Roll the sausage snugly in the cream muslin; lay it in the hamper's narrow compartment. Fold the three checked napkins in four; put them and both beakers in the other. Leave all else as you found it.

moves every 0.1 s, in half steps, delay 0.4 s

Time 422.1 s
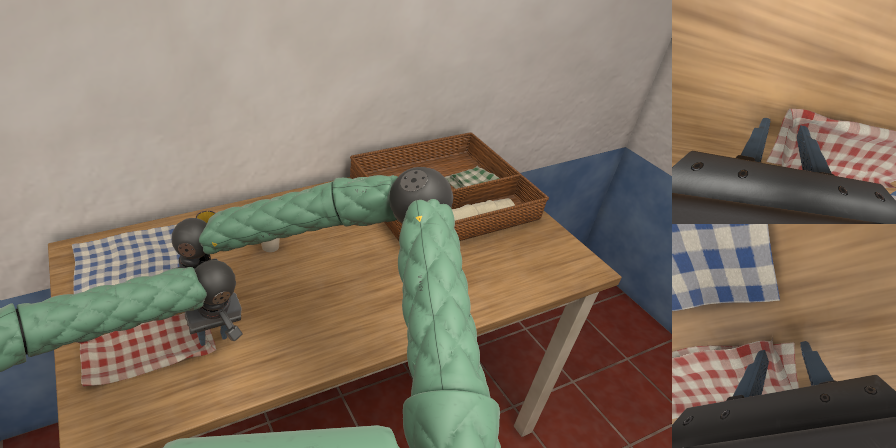C539 R429746473497600495590505544046e548645456 L441746452487598515411495455039e352670365

R496514491503504501500 L491512493
R496514491 L493514492500502500500
R498508494 L496510495
hold
R501500497 L501500497
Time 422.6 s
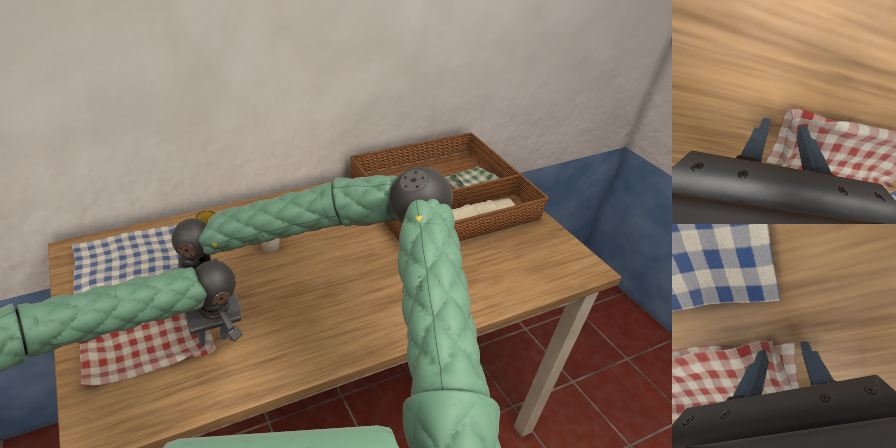C539 R429748473496600496590505543046e547644456 L440747452486598515410494456039e352670364

hold
hold
R497500497498500501494 L498500496500500500494
R493500494499500503487 L496500495498500501489
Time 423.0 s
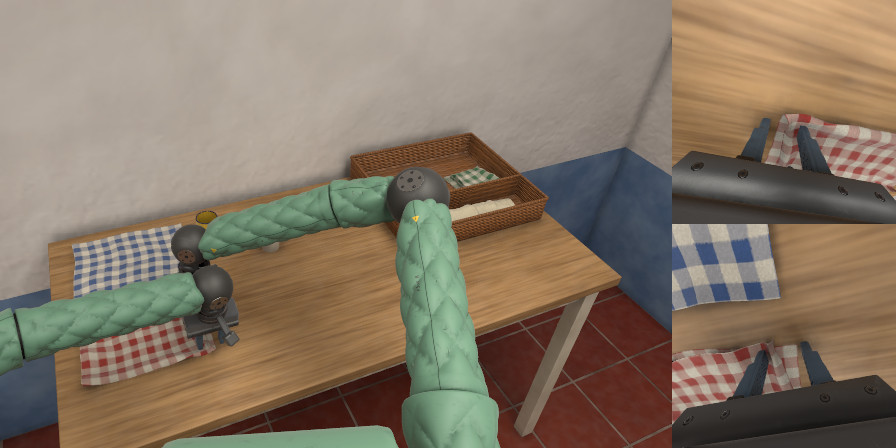C539 R428749472496600497590505543046e547645456 L439749451486598515410494456038e351671364

R493500492499500503500 L496500495499500503500
R491500493499500503490 L493500494499500503494
R491500493499500503492
R491500493499500503490 L491500495499500503494e503498503
R491500493 L491500495e503498503
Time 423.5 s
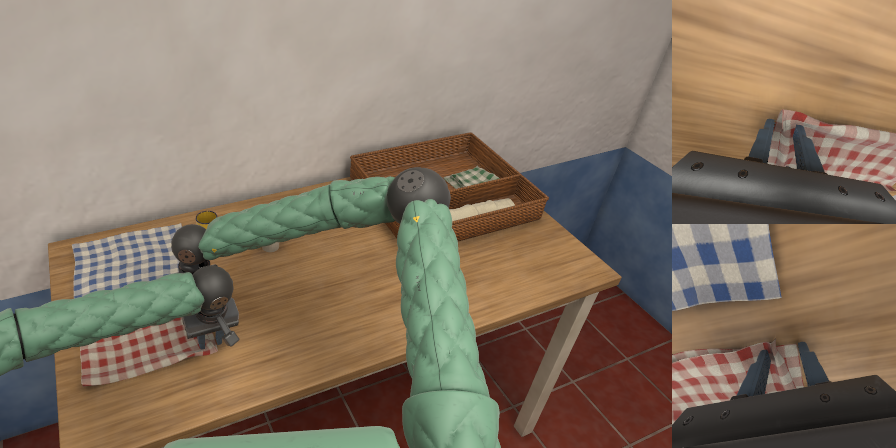C539 R428749472495600496590506542034e547645456 L439749451486598515410493456028e351671364

R493500492499500503500 L493500494499500503500e504508505
R493500494 L493500494e504508505
Le504510505
hold
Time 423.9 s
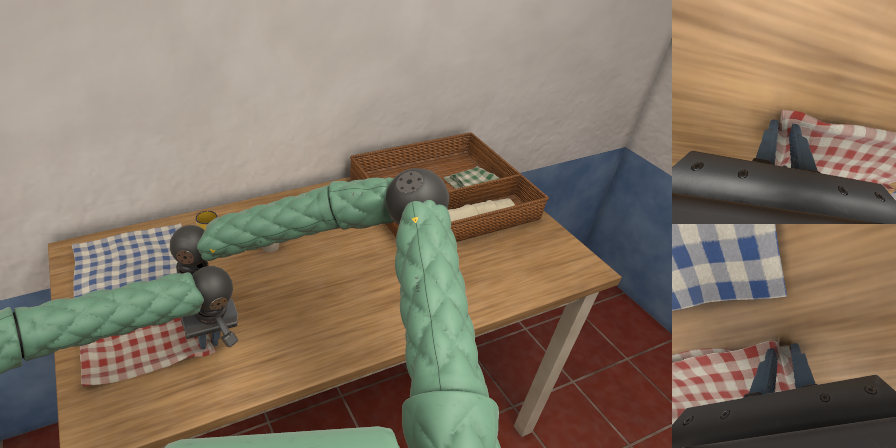C539 R427749471494600496590507542020e546646456 L438749451485598514410492457017e351669364

hold
R496500495498498501505 L494500496499500503506
R493500494499498503511 L491500495499500503512
R491500493499500503500 L491500493
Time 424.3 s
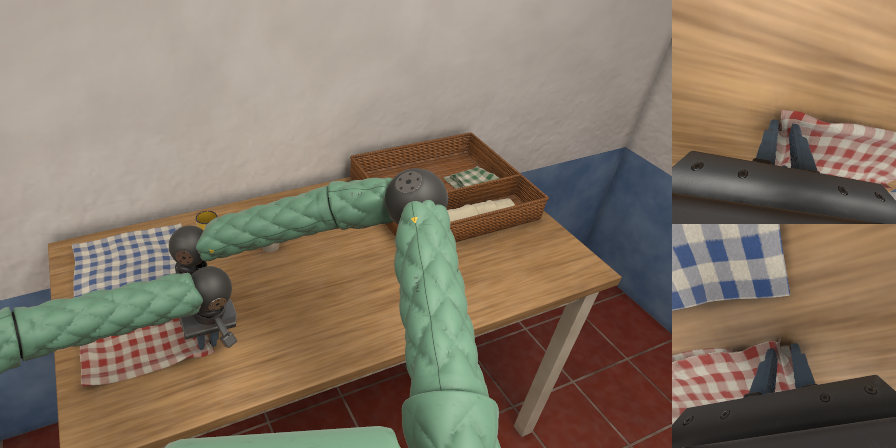C539 R426749471494600496590507542021e546646456 L437749450484598514410492456017e351670363

R493500494 L494500496
hold
R497500497500500500500 L496502495500500500500
R497502497502500495500 L497502497502500495500
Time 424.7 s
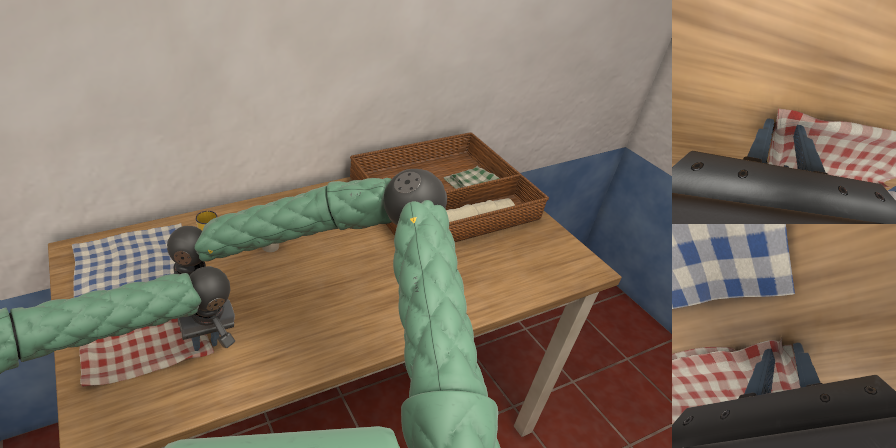C539 R425749470493600495590508543032e545646456 L436749450484598514410491456029e350669363

R497502497503500492500 L497502497503500492500
R497502497504500494500
R498500496502500499495 L497500497502500499495
R501500497 L498500496
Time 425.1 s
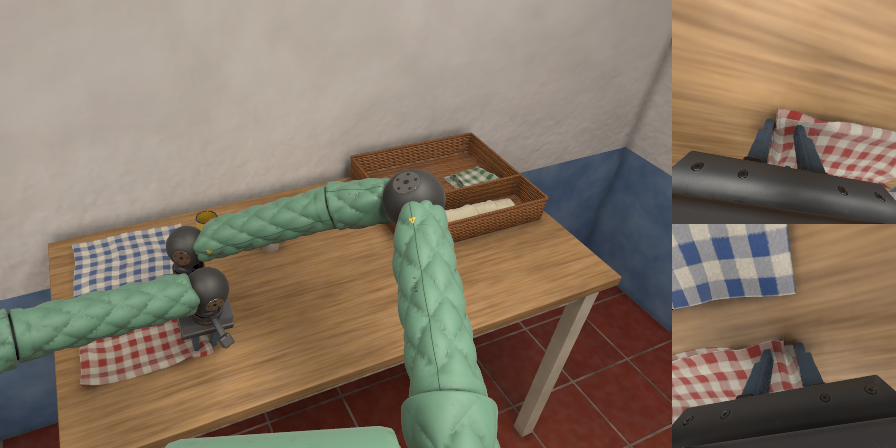C539 R425749470495600496590506542032e543646456 L436749450486598515410493456029e349670362

R498502496498500501495 L498500496499500503496
R496502495 L496500495
R496502495500500500495 L496502495500500500495
R496502495 L495500493500500500500
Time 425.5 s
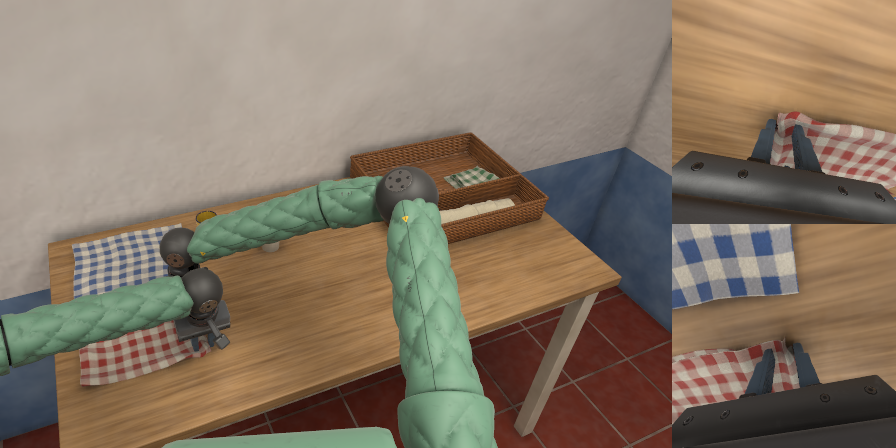C539 R424749470497600498590503542027e542645455 L435749449488598516410496456024e348671360

R496502495498500501500 L495500493
R497502497
R499502498500500500500
hold
